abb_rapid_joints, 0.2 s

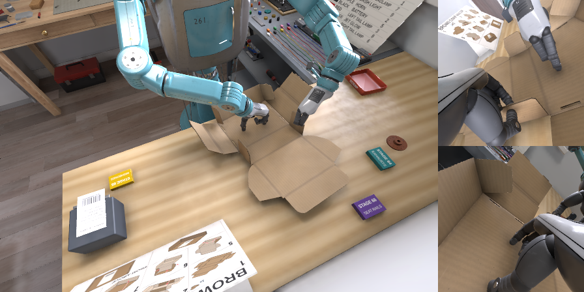R joints 79 18 -88 75 92 -48 -37, 522 16 756, 0 1 -100, 8 100 1, 48, tips 16 2 124, 16 87 125, 6 44 73. L joints 65 32 -54 74 81 -61 -38, 605 148 795, 2 -5 -100, -44 90 -5, 0, tips 15 -38 106, 19 -52 108, 6 -44 69. Torso joints 225. Base. Camera 927 -276 1369, -51 18 -84, 39 92 -4
T_ROB_R: MoveAbsJ [78.5,18.4,-87.6,75.4,91.7,-47.6,-37.1], vmax, fine, tool0;
T_ROB_R: g_MoveTo 47.9;
T_ROB_R: Set_thumb [15.5,2.3,123.9];
T_ROB_R: Set_index [15.6,86.9,125.1];
T_ROB_R: Set_middle [6.1,43.5,72.6];
T_ROB_L: MoveAbsJ [65.5,32.1,-54.3,74.0,80.7,-60.9,-38.0], vmax, fine, tool0;
T_ROB_L: g_MoveTo 0.0;
T_ROB_L: Set_thumb [15.3,-37.6,106.2];
T_ROB_L: Set_index [19.2,-52.1,108.2];
T_ROB_L: Set_middle [6.3,-43.7,68.8];
Set_torso [225.3];
Set_base [0.0,0.0,0.0];

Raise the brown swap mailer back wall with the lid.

T_ROB_R: MoveAbsJ [77.2,18.1,-88.0,74.0,91.6,-47.0,-38.5], vmax, fine, tool0;
T_ROB_R: g_MoveTo 45.8;
T_ROB_R: Set_thumb [15.2,5.5,124.5];
T_ROB_R: Set_index [15.0,87.6,125.4];
T_ROB_R: Set_middle [6.1,43.6,72.3];
T_ROB_L: MoveAbsJ [65.3,33.9,-55.1,79.1,80.4,-63.9,-35.0], vmax, fine, tool0;
T_ROB_L: g_MoveTo 0.1;
T_ROB_L: Set_thumb [20.8,-57.3,93.0];
T_ROB_L: Set_index [23.5,-33.2,93.3];
T_ROB_L: Set_middle [6.3,-43.7,65.8];
Set_torso [224.4];
Set_base [0.0,-0.1,0.0];
